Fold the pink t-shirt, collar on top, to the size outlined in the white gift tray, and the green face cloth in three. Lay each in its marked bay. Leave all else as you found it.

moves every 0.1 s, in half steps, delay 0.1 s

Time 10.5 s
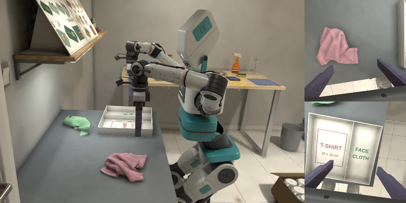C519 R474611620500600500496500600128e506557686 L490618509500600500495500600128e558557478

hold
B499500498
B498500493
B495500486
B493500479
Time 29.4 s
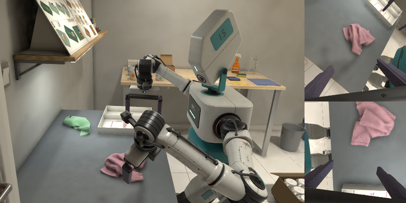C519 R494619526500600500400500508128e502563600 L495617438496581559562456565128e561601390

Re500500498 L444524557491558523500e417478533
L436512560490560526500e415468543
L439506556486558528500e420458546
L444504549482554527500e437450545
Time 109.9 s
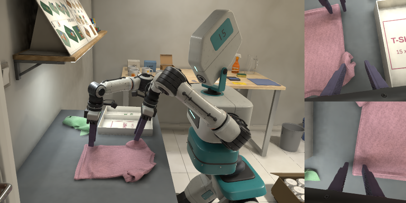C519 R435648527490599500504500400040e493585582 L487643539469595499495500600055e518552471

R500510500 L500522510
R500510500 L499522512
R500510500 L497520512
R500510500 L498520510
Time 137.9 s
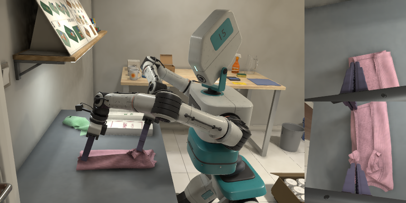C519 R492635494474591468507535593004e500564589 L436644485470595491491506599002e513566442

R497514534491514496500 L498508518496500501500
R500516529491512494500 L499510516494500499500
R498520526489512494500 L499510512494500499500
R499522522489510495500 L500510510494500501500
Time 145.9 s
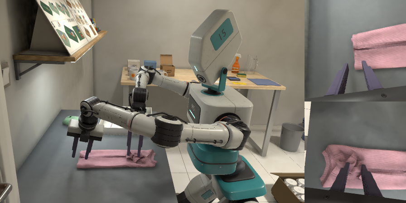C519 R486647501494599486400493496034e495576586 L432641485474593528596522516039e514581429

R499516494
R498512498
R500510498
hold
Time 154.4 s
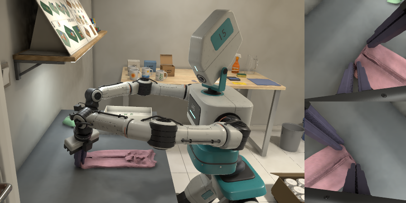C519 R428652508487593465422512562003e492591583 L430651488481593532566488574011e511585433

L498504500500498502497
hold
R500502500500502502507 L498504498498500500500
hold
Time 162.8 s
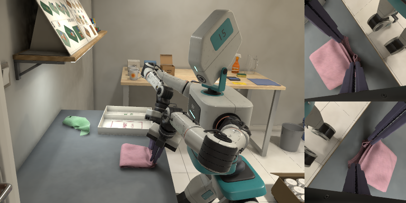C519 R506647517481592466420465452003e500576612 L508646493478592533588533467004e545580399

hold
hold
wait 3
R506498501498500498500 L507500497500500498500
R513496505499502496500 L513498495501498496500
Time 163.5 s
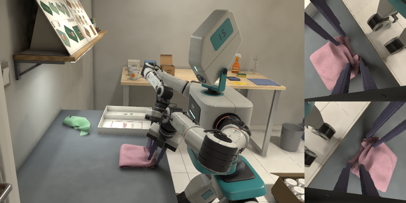C519 R506647517481592466420465452026e500576612 L508646493478592533588533467026e545580399

R523494509500504492500 L524494493502496492500
R526488512498506489500 L529488490501494488500
R519482514497510487500 L519482488503490488500
R507478514498514489500 L507478487503486488500
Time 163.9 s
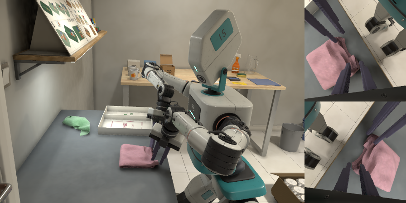C519 R510645519485593466416469454026e501576614 L513645491482593533591528470026e547580397

R497474512498516491500 L499474485502484490500
R491468512497518493500 L493468484504484493500
R485466511497516493500 L487466487503484495500
R479466510499514494500 L482466488501484494500
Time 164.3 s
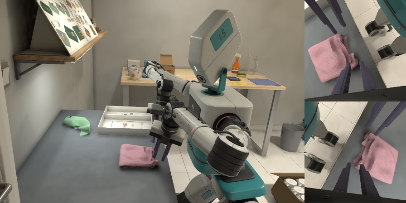C519 R510639522487593465410475465026e503575619 L513639488485593534596523481026e551580396

R480474506499510496500 L481474492501488496500
R485484505498506498500 L487484495500494498500
hold
R498498500500502500500 L498498500
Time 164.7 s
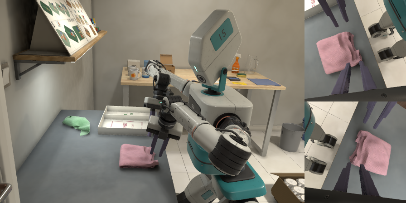C519 R506634523488593465406478473026e505574621 L510634486484593533597520490026e552579396

hold
hold
R496500499500500500514 L496500499500498500514
R492500498 L492500500500498498500e497492503
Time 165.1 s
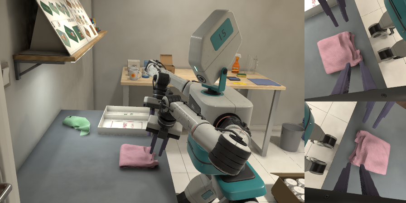C519 R506633523488593465406478474026e505574621 L509633486484593533597520490026e552578396

R486500497501502496500 L485500501501498496500
R480502496501504494500 L479500502499498496500
R473502494501504494500e496500491 L471502502499498494500
R465500492502506492500 L465502502499496494500
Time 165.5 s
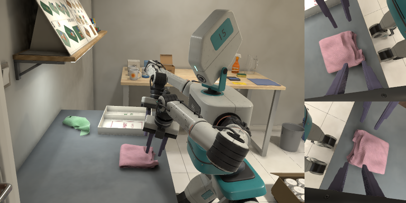C519 R503633523489593466405480475040e504574620 L506633486486593533598518492040e550577397

R459500489500508490500 L458502503500494492500
R456502488500508490500 L454502504498494489500
R452504487502508490500 L450502505498494489500
R452504485502508490500 L450504505500494490500e465490527
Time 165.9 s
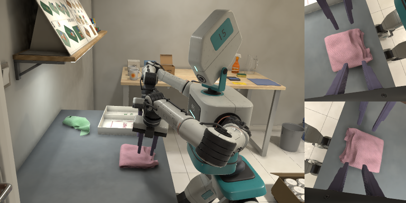C519 R495633520494594467403487479040e502576617 L497634487491594532599511495040e542576401

R454504486502508490500 L450504503500494490500
R454504488501508488500 L452504506498494491500
R450508487501508488500e486508470 L449508507498494489500
R450514485503506488500e485508464 L449512509499494487500
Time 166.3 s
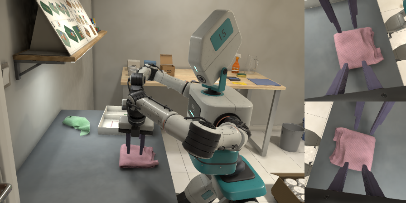C519 R485634517501595469401496485040e499578611 L487634488498595531600502499040e534574408

R452522483503504488500e484514462 L451520510499496487500
R458528487503504488500 L455528509499496487500
R469532491502504490500 L470534508498496491500
R485534495502502492500 L485536505497498493500
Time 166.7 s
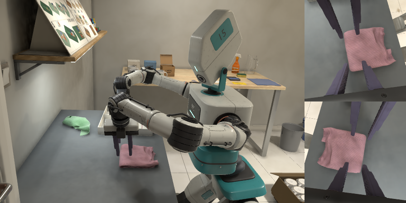C519 R474639514509595471401506489040e496581603 L476639489507595530600492503040e524576416

R495534497 L493534503
R498534498 L496536499500500498500
R500532500500500500500 L498532500
R498526500 L500526500
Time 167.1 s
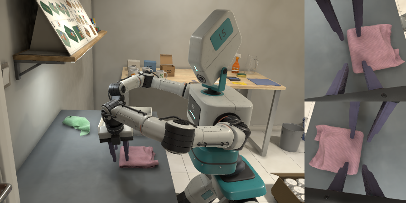C519 R472646513513595472401510489040e494586601 L474647490511595529599488503040e521580418

R500518500 L500516500
R500512500 L500510500
L500506500
hold
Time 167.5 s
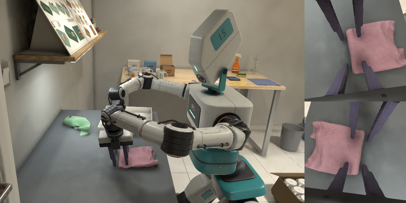C519 R472651513513595472401510489040e494588601 L474650490511595530599488503040e521582418

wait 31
R500502500500500500497 L500502500500500500497
hold
R500504500 L500504500
hold
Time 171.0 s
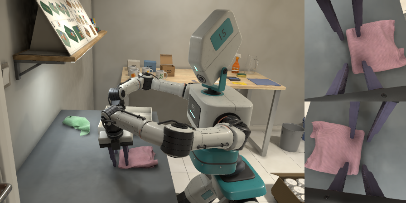C519 R472651513513595472401510489037e494588601 L474651490511595530599488503039e521582418

R500502500500500500497 L498502500500500500497
hold
R498502500500500500497 L498502502500500500497
hold
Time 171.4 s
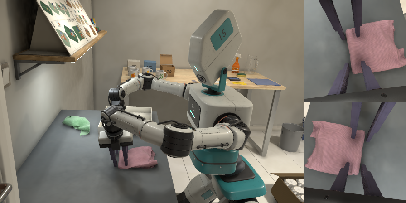C519 R472651513513595472401511489031e494588601 L474651490511595530599487503031e520582418

R498502500500500500497 L500502500500500500497
hold
R498502500500500500497 L498502500500500502497
Le502492500
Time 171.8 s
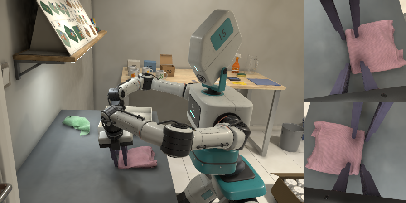C519 R472651513513595472401511489026e494589601 L474651490511595530599487503026e520582418

R500502500500500500497 L498502502500500500497
hold
R498502500500500500497 L500504500500500500497
hold
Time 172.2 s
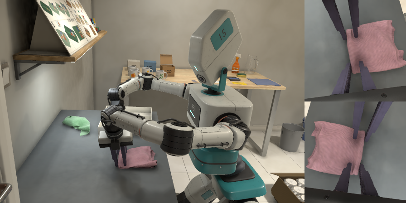C519 R472651513514595472401511489021e494589601 L474651490511595529599487503021e520581419

R498502500500500502497 L498502500500500502497
hold
R498502500500500500497 L498504500500500500497
hold
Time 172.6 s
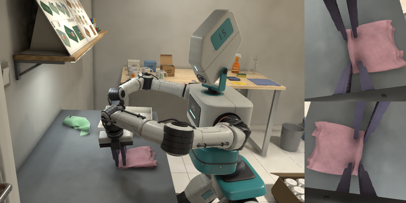C519 R472651513513595472401511489017e494589601 L474651490511595529599488503017e521581418

R500502500500500500497 L500504500500500500497
hold
R498502500500500502497 L500504500500500500497
hold
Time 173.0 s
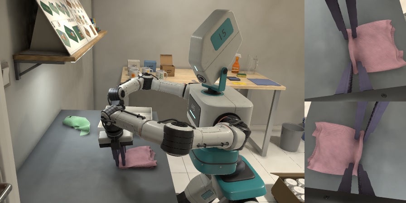C519 R472651513514595472401511489013e494589601 L474651490511595529599487504014e520581418

R498502500500500500497 L500504500500500500497
hold
L500504500500500500497
hold
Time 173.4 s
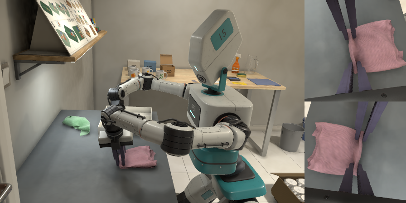C519 R472651513514595471401511489012e494589601 L474651490511595530599487504010e521581418

hold
hold
L500506500
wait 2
R500504502500500500497 L500506500500500500497e498508500
R500504502500500500497 Le497526495
R498504500500500500504 Le495542493
Le495548493
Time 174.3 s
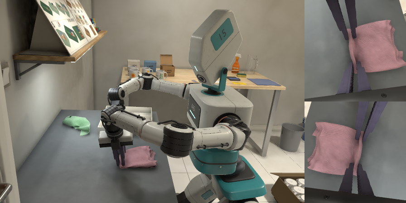C519 R472651513514595471401511489012e494589601 L474651490511595530599488504008e520583418

R500504500502500500504 Le495548497
L498506498500500500497e497546497
Le498542498
R498502502e502494502 L498504498
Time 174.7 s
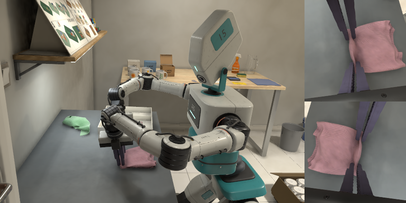C519 R472651513514595472401511489009e494589601 L474650490511595530599487504006e519593417

R498498502e503488505 L498500498
R500492500500500502500 L498496498
R500488500 L500490500500500502500
R500482500500500502504 L502480500
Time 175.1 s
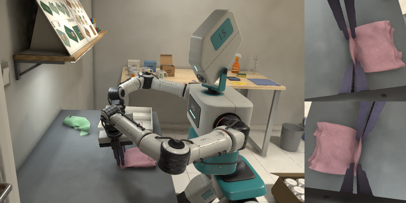C519 R472650513513595472401511489009e494587601 L474650490511595530599487504006e519595417

R502476500 L502474498500500502500
R502470498500502502500 L502470498500500502500
R502464500 L502466500500500502500
R504460501502500502500 L502460500500500502500
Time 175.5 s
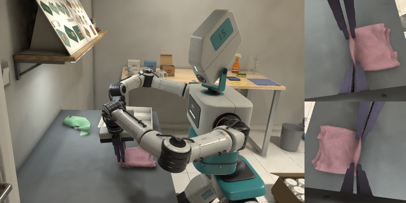C519 R472645513512595471401509490008e494585601 L474645490509595530599489504006e520593417

R504456501502500502500 L504456501499498504500
R506452499501502504500 L506452501499498506500
R506450501499502506500 L506448501501498506500
R507448504498502510500e512466511 L507448504500498508500
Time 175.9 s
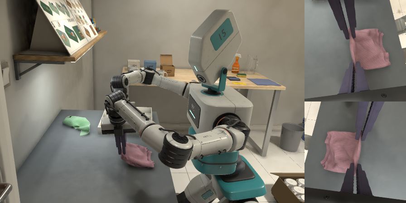C519 R473635513509595472401507491008e495580601 L475635490506595529600492505006e520589417

R509446504500502510500e514462509 L509448504500498510500
R509446506500504510500e515462507 L509446504500498510500
R507448506500504508500 L507446506500496508500
R505450507500502510500 L504448509500496508500
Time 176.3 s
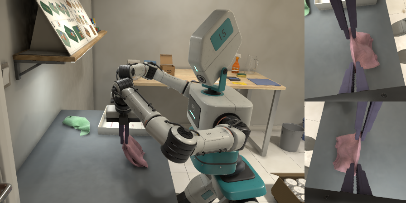C519 R475624514501596471400499493008e498573604 L477624491499596529600499506006e522583416

R502448511500502510500 L502448511500498510500
R499446516499504512500 L499448514499498512500
R494446519499506512500 L495446521499496514500
R492446525499506512500 L492446527499496514500
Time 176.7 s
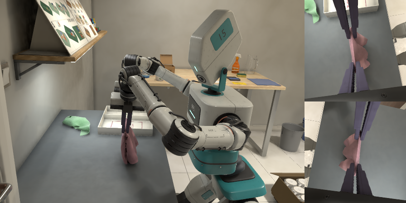C519 R476612516493595470401491495008e501567606 L477612493491595529599507509006e523578417

R492452529499504512500 L490452528499496514500e497466522
R489464532501504513500 L487464532501496515500e498470520
R488476534501504513500 L486476536501498513500e495478521
R488484538500504510500 L486486538502498511500
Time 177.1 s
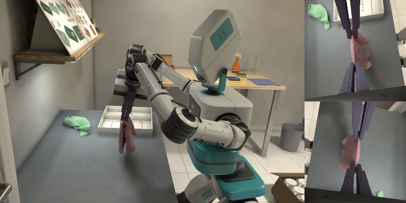C519 R474602522483594471402482499008e505563611 L475602500480594528598518512006e522571422

R486490544498504508500e518500539 L484490544502498509500
R483492548500504508500e520502541 L483492548502498509500
R483494551500502508500e520506541 L483494551502498509500
R482496553501502506500 L482496553502498509500e479500540
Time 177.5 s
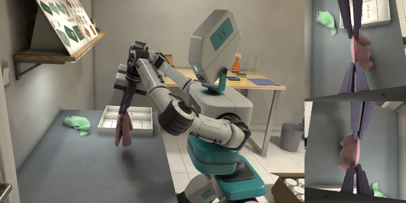C519 R470599532475592471403475502008e509563619 L471599509473592528596524513006e519568428

R482496555501504506500 L482496555502498509500
R481498557500504508500 L482498555502498509500
R484498556500502508500 L482496555502498509500
R482500553501502506500 L482498553503498507500
